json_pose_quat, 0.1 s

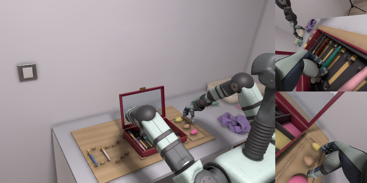R 566 -242 929, -1 0 -100, 98 -18 0, 72, tips 13 -3 105, 18 81 105, 3 81 105, -10 83 102. L 567 56 887, 5 0 -100, 0 100 0, 3, tips 13 -28 105, 13 -50 106, 6 -38 54, -8 -36 48. Base. Camera -226 695 1670, 74 -51 -45, -53 -84 8
{"right": {"position": [0.566, -0.242, 0.929], "rotation": [0.001, -0.768, -0.641, 0.003], "gripper": 0.072, "thumb": [0.013, -0.003, 0.105], "index": [0.018, 0.081, 0.105], "middle": [0.003, 0.081, 0.105], "ring": [-0.010, 0.083, 0.102]}, "left": {"position": [0.567, 0.056, 0.887], "rotation": [0.027, 0.000, 1.000, -0.002], "gripper": 0.003, "thumb": [0.013, -0.028, 0.105], "index": [0.013, -0.050, 0.106], "middle": [0.006, -0.038, 0.054], "ring": [-0.008, -0.036, 0.048]}, "base": [0.000, 0.000, 0.000]}

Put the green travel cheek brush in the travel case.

{"right": {"thumb": [0.013, -0.003, 0.104], "index": [0.018, 0.082, 0.105], "ring": [-0.010, 0.082, 0.102]}, "left": {"thumb": [0.013, -0.027, 0.105], "index": [0.013, -0.050, 0.105], "middle": [0.006, -0.038, 0.055]}}
